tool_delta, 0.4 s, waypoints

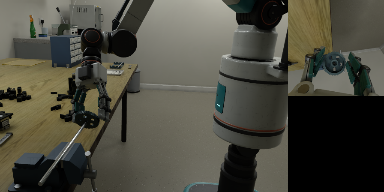R -145 266 641, 10 78 -62, 93 -30 -23, 70. Camera 362, 1 30 96, 100 -4 0

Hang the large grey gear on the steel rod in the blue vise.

R494500508500500500491
